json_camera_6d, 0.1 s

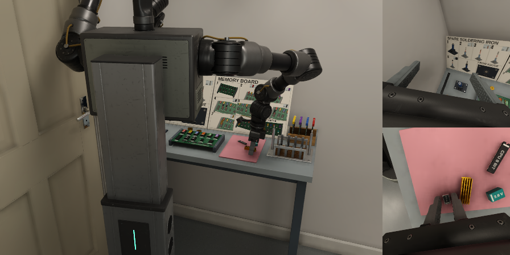R 279 109 1603, -13 90 42, 27 -37 89, 23. L -189 -407 1618, -16 25 96, 91 42 4, 110. Base. Camera 749, -1 -92 -39
{"right": {"position": [0.279, 0.109, 1.603], "rotation": [-0.954, -0.225, 0.198, 0.272, -0.373, 0.887], "gripper": 0.023}, "left": {"position": [-0.189, -0.407, 1.618], "rotation": [0.387, -0.875, 0.293, 0.908, 0.416, 0.044], "gripper": 0.110}, "base": [0.000, 0.000, 0.000]}

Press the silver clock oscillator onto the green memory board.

{"right": {"position": [0.279, 0.109, 1.604], "rotation": [-0.954, -0.225, 0.198, 0.272, -0.373, 0.887], "gripper": 0.000}, "left": {"position": [-0.190, -0.407, 1.618], "rotation": [0.386, -0.874, 0.294, 0.908, 0.416, 0.045], "gripper": 0.110}, "base": [0.000, 0.000, 0.000]}
